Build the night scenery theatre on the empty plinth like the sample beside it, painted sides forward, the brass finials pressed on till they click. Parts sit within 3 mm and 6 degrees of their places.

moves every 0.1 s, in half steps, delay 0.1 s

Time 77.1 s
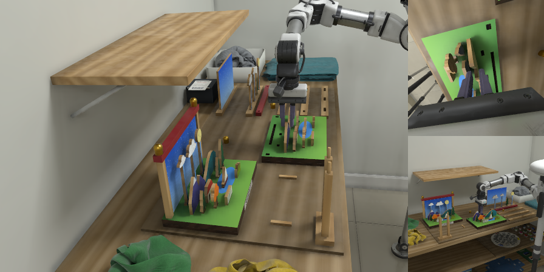C527 R554631524498600499403498525016e590561608

R507476543
R514484571500500500512
R517488590
R518488599
R517490603
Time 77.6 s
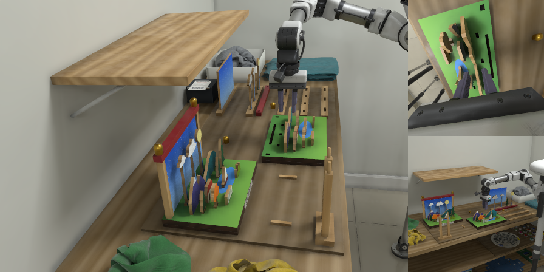C527 R557626541498600499403498525028e600557624

R517492603
R516492604
R514492604
R512494603
R512494603
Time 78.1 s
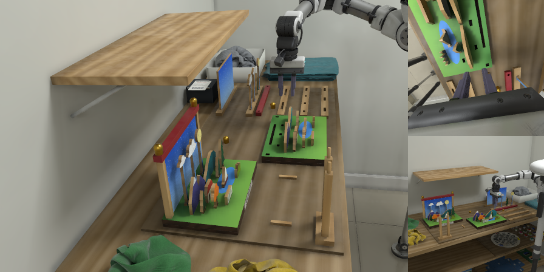C527 R561624569498600499403498525028e618557644

R510494604
R505494605
R499496604
R495496605
R487498602
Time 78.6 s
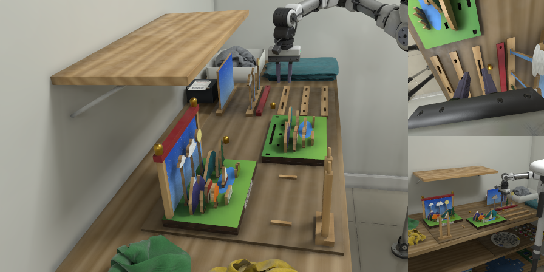C527 R562622598498600500403498525028e636559655

R479498601
R465498598
R454498594
R444500586
R437502577
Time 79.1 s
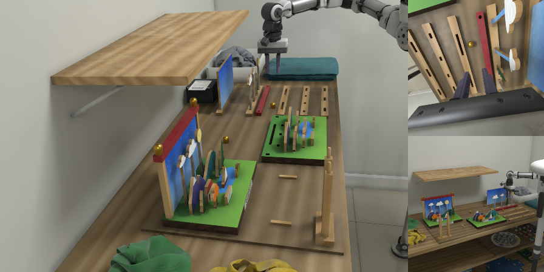C527 R553621625499600500403499525028e639562657

R441504561
R451508546
R469512525
R486514510
hold
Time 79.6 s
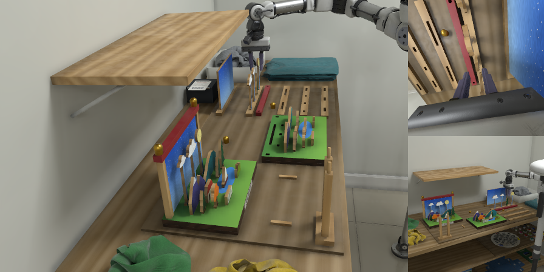C527 R541623638499600500403499525028e631566654

R500502500
hold
hold
R501518498
R501536496
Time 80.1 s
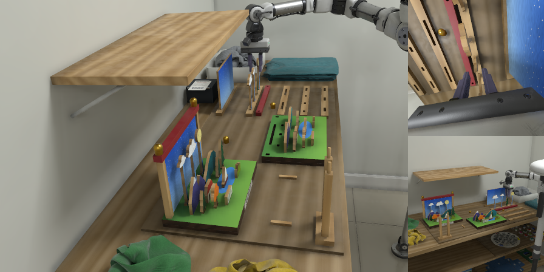C527 R541624638498600500403498525028e631566655

R501544498
R498542499500500500489
R500530500
R500514500
R500506500
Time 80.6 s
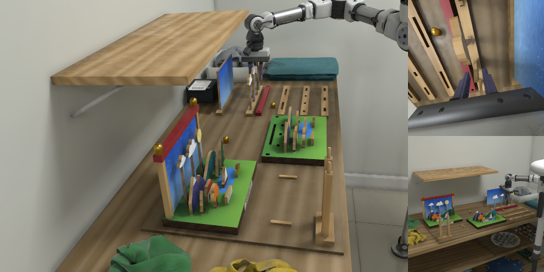C527 R541634638498600500403498525020e631571655

hold
hold
R500500500500500500483
hold
hold
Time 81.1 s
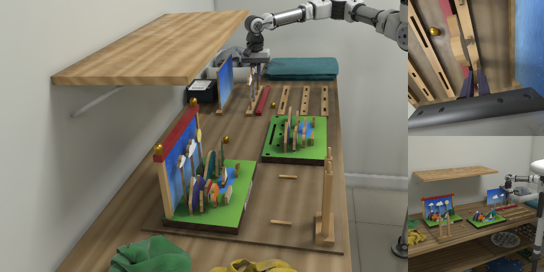C527 R541635638498600500403498525008e631571655

hold
R500496500
R500486500
R503470497
R519450488
R539438476
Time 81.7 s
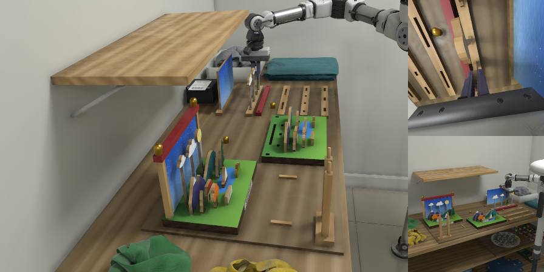C527 R542630637498600500403498525007e633567655

R561444463
R575458449
R581470439
R577478431
R566484420
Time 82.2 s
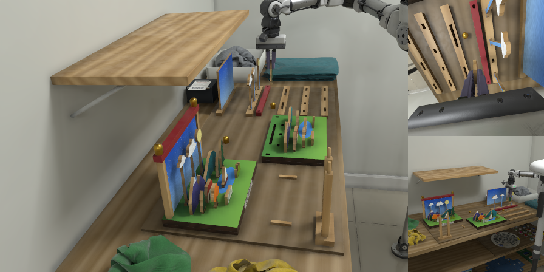C527 R560618624498600501403498525007e646559658

R555488410
R539492402
R525496398
R514500394
R506504393
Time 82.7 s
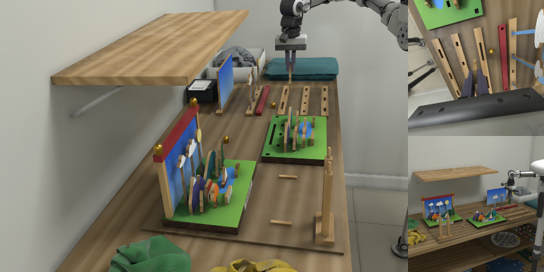C527 R572616598499600500403498525007e641553655

R498508392e423514471
R493510395e414530468
R490518396e415522459
R491524400
R491532415
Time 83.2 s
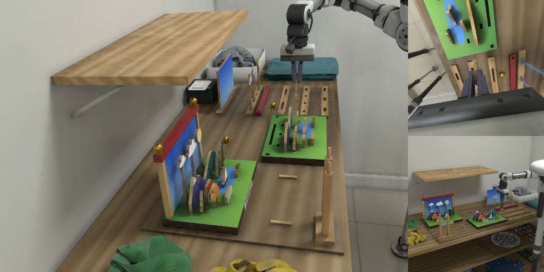C527 R571619569499600500403499525007e619557644

R492538437
R496536466
R498528489
R500514500
hold
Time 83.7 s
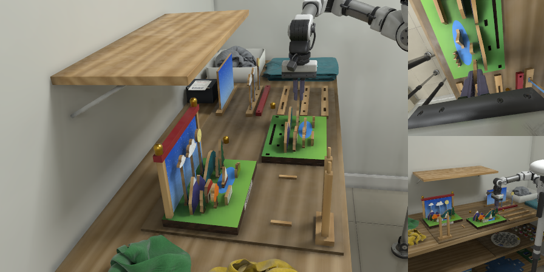C527 R570628558499600500403499525007e612559639

hold
R500500500
hold
R500504500
R500508500
R501508498
R501506498
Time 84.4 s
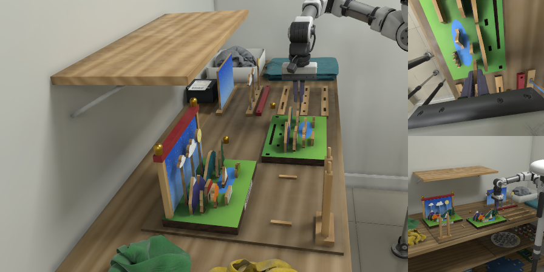C527 R569629558498600500403499525007e611560639

R500508500
R500510500
R500514500
R500516500
R500510500
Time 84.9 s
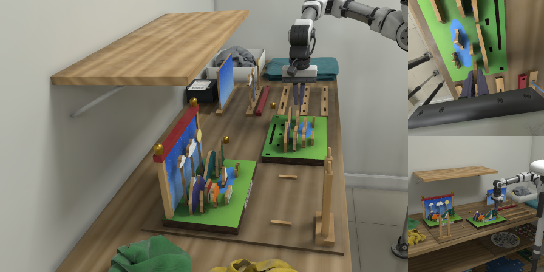C527 R570632558499600500403499525007e611561639

hold
hold
R500500500500500500510
R500500500500500500508
hold
hold
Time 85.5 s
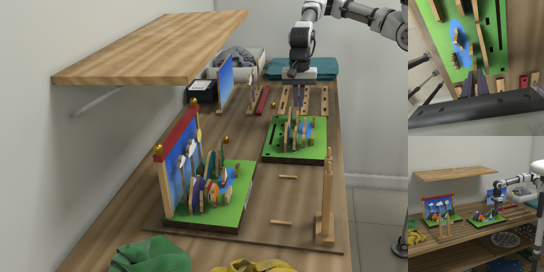C527 R569633558498600500403499525017e611562639

R500494500
R500480500
R500458504
R500434511498500499500
R501422526496500500503
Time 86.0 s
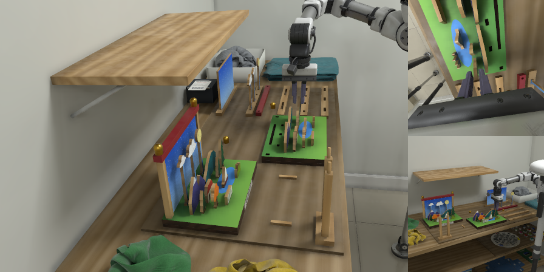C527 R570626558498600500403499525015e613558639

R503422548490500503500
R504432568486500503511
R504448581483500504500
R501460588483500504503
R498468591482500504500
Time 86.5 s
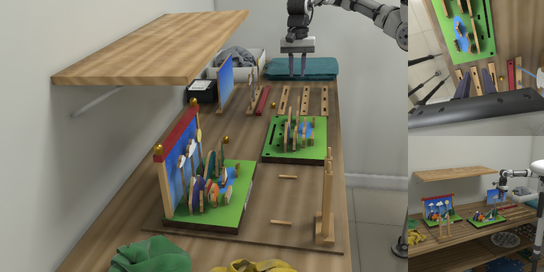C527 R570608575495599488403498525028e633559653

R489476592479500505500
R479482590478500507500
R465488587481500506500
R452494582481500506500
R438500573481500506500
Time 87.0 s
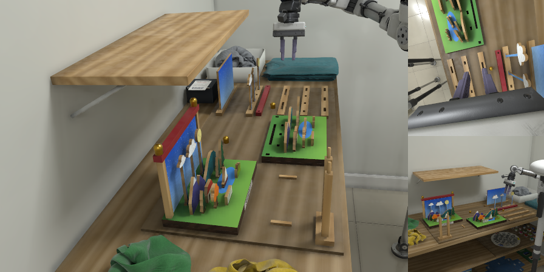C527 R564602599490595469403498525028e647571661

R427504564482500504500
R419510555483500504500
R415516549485500505500
R421526541490502505500
R436536529493502502500
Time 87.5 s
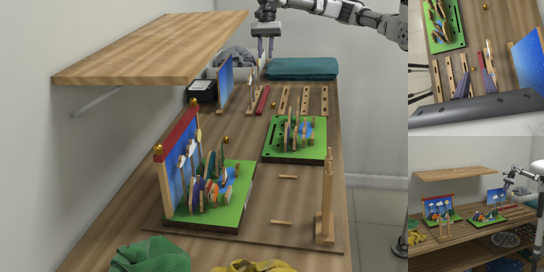C527 R544604616487588454403499525028e636580658

R459536517497500501500
R483530506
R496520500
hold
hold
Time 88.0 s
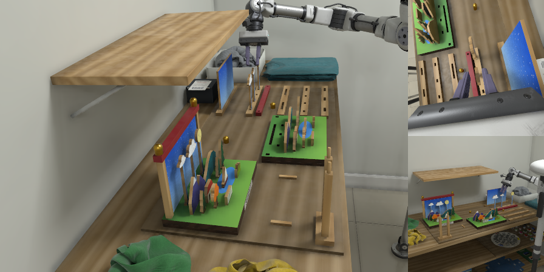C527 R536612619486587452403498525028e632583657

hold
R500514500
R498528499
R498534499
R501532498500500500489
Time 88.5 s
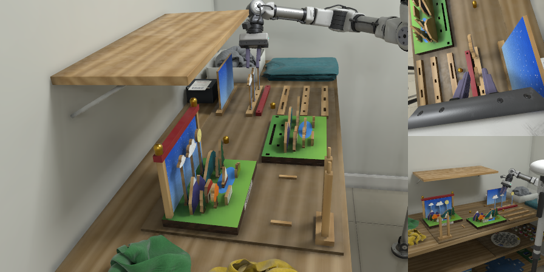C527 R536616619486587452403498525028e633586657

R501522498
R500512500
R500506500
hold
R500500500500500500483
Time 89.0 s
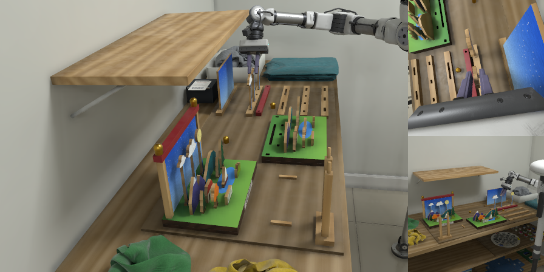C527 R536620619486587452403498525017e633588657

hold
hold
hold
R500496500
R500486500
R500472500
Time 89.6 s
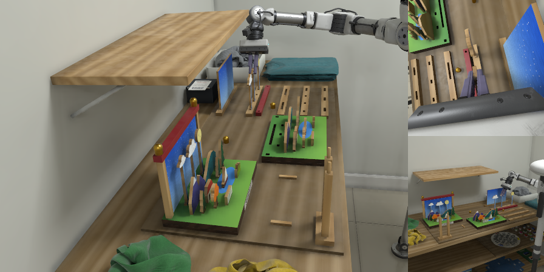C527 R536620619486587452403498525008e633587657

R503462499
R507458494
R524468477
R543482454
R555490433
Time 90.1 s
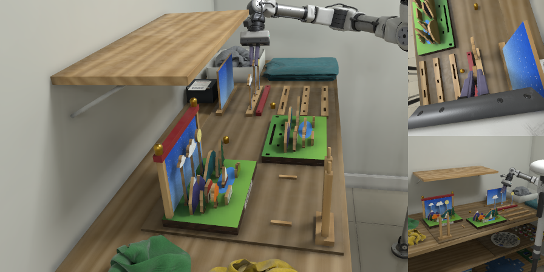C527 R540611615486587452403498525008e636583659

R558492419
R549494409
R537494401498500499500
R524496396
R514498394
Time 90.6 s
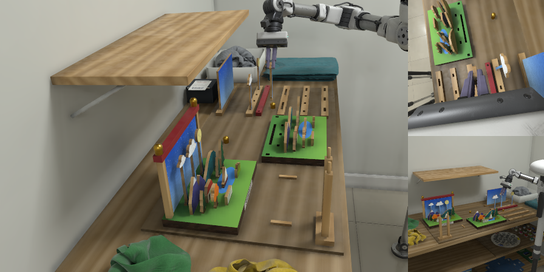C527 R553609591486587452403498526008e638582659

R503498394
R495498393
R491500394
R489500393
R486500394
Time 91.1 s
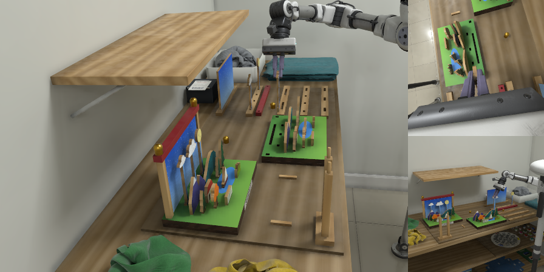C527 R553609562486586452403499525008e623578651

R484500396
R482502395
R482504395
R481504397
R481504403
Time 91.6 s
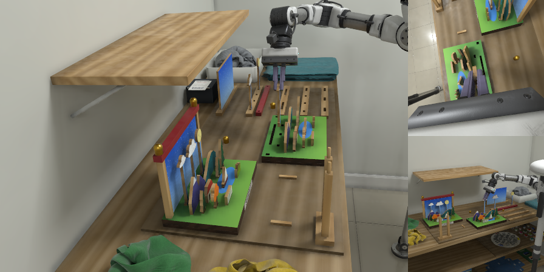C527 R548610533486586451403499525008e604573635

R485508420
R488510440
R494514466
R498516489
R500510500
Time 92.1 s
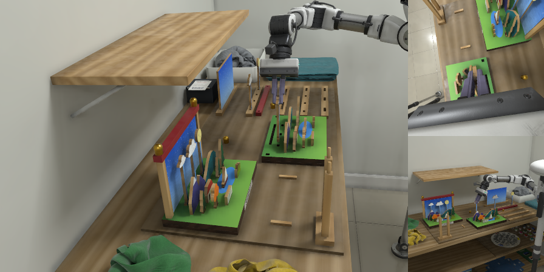C527 R545612516486586451403498525008e596572625

R500504500
hold
hold
R499502502
R499506502
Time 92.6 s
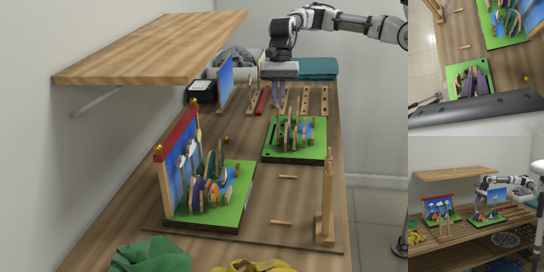C527 R545613516486586451403498525008e596573625

R500508500
R500508500
R500506500502500501500
R500508500
R502514501
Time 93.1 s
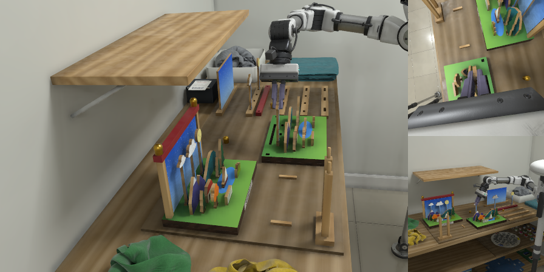C527 R545615516486586452403498525008e596573625

R500518500
R500512500
hold
hold
hold
R500500500500500500510
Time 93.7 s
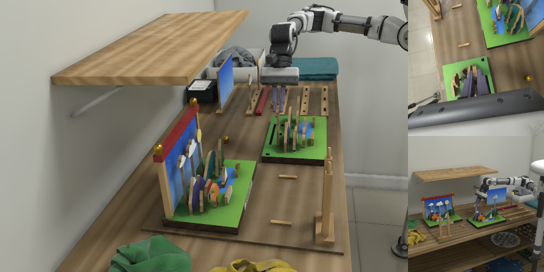C527 R545618516485586452403498525008e596574625

R500500500500500500508
hold
hold
hold
hold
R500494500
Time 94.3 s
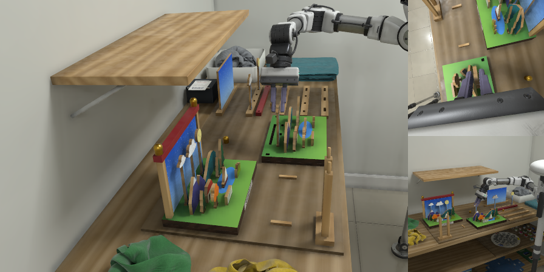C527 R545618516485586452403498525016e596574625

R500480500
R502458501500500500525
R507436498
R519432494
R538446491
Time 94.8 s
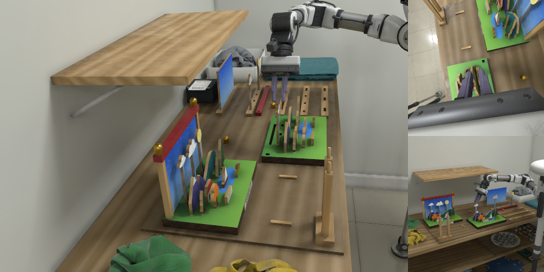C527 R547606516485586452403498525019e597568624

R543466488
R533484491
R519496494
R508500497
R503500499
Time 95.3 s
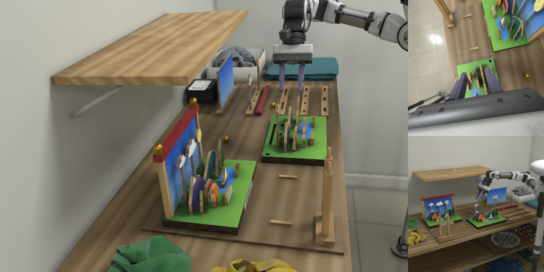C527 R555601514485586452403498525041e598565625

hold
hold
hold
hold
B502503500
B508510500
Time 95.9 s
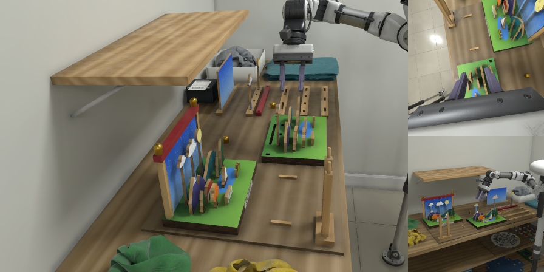C527 R555601514485586452403498525041e598565625

B516519500
B521527500
B523529499
B520525499
B513516500
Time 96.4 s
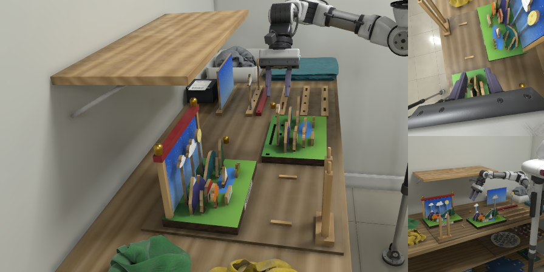C527 R541601504486586452403498525041e585565616

hold
hold
hold
hold
hold
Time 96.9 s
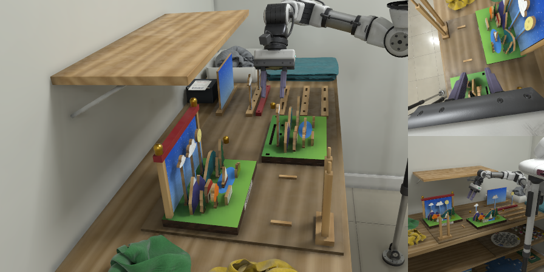C527 R540601503486586452403498525041e583565615

hold
hold
R501502513
R506504530500500500494
R511506555496500500500
R514508576493500502488
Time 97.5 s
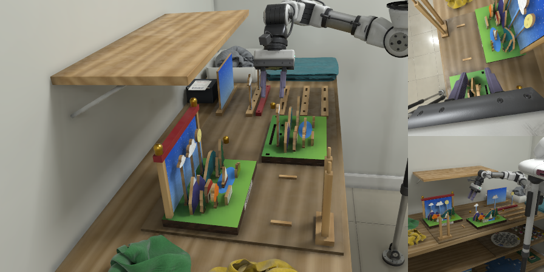C527 R541602508485586451403498525040e587567620

R517508592489500502500
R517508596486500503500
R516510598485500505500
R515510596483500504500
R515508596482500504500
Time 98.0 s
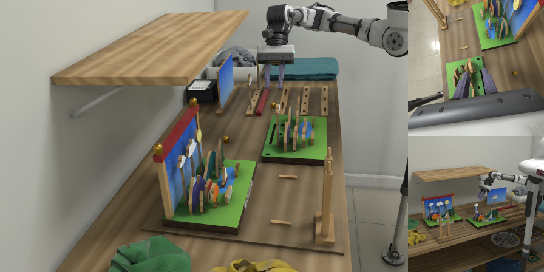C527 R545604533482579441403498526029e609582642

R513508597482500504500
R510510598482498504500
R506510598482498504500
R499508598482500504500
R495508599481500506500
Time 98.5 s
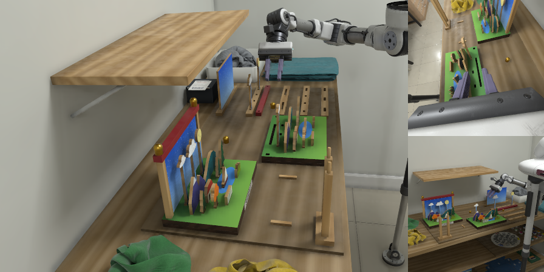C527 R547607560480566428403498526029e632602650

R487510598483500504500
R475510595483500504500
R462510590486500503500
R452510582489500502500
R449510568490500503500
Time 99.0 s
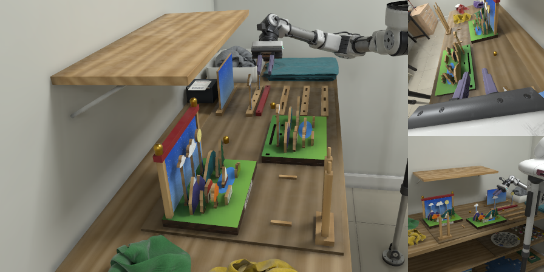C527 R541609586477553419403498526029e637611648

R452510553493500502500
R463506535
R477504521
R490502509
hold
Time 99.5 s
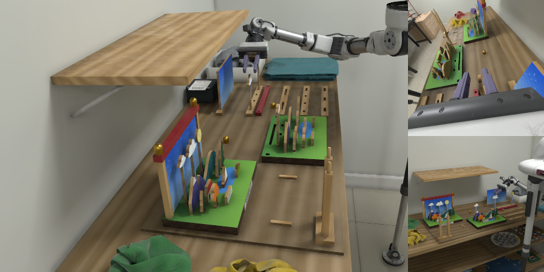C527 R531611597477550416403499526029e631611647

hold
R498518499
R498536499
R498542499
R500538500500500500489
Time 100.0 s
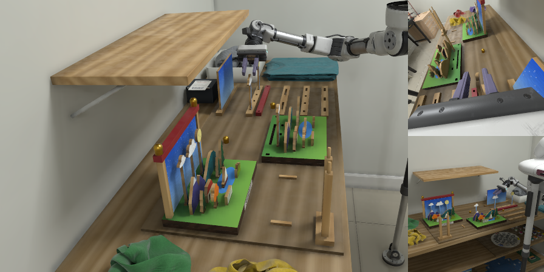C527 R530616597477550416403499526029e631614646

R500526500
R500514500
R500506500
hold
hold
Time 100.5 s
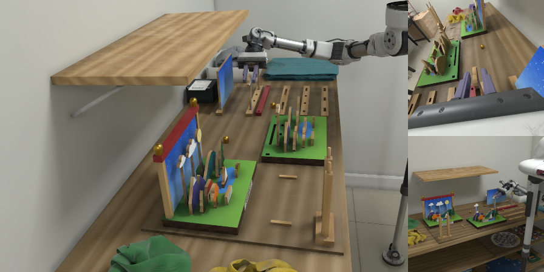C527 R530621597477550416403499526018e632616646

R500498500500500500483
hold
hold
hold
R500494500
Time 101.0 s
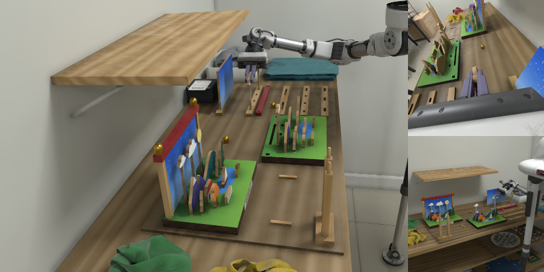C527 R530620597477550416403499526008e632616646

R500482500
R500468500
R500458500
R505462487
R511474466
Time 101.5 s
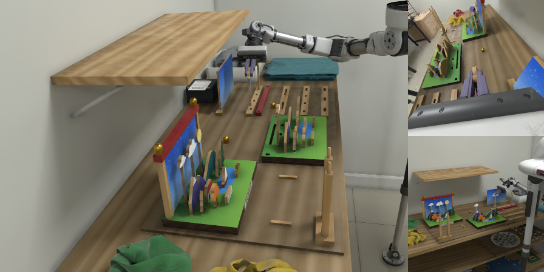C527 R531612596477550417403499526008e631612647

R518484441
R524490419
R528492408
R530494404
R530498404
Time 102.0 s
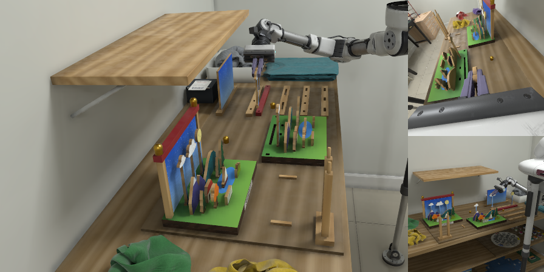C527 R537609575477550417403499526008e633614647

R528498404
R528498404
R530500404
R528502408
R528504410
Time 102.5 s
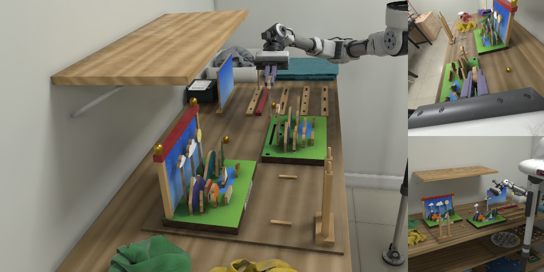C527 R545610548477550416403499526008e629614645

R525506422
R519508439
R512512462
R504518482
R501514496
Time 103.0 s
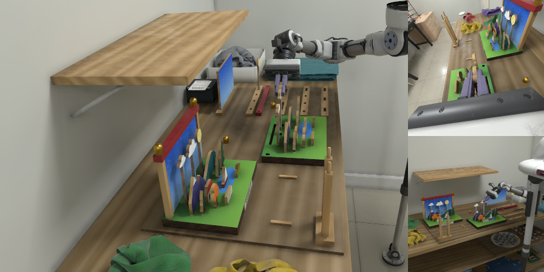C527 R550613534477549416403499526008e624614644

R500508500
hold
hold
hold
R500504500
R500508500
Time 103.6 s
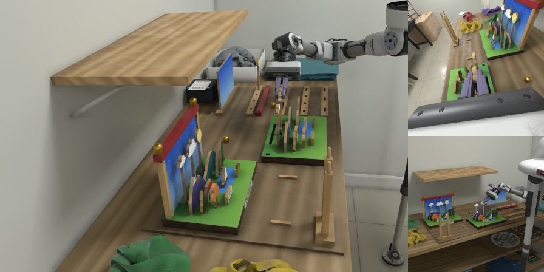C527 R550614534477550416403499525008e625615644

R500508500
R500506500
R500506500
R500508500
R500514500
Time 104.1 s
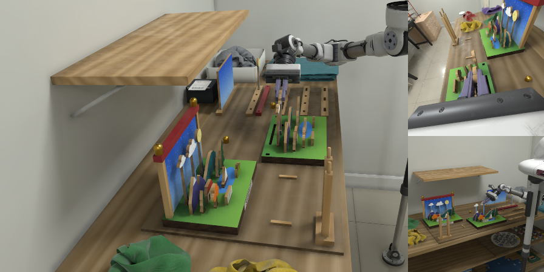C527 R550616534477550416403499526008e625616643

R500518500
R500512500
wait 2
R500500500500500500510
R500500500500500500508
hold
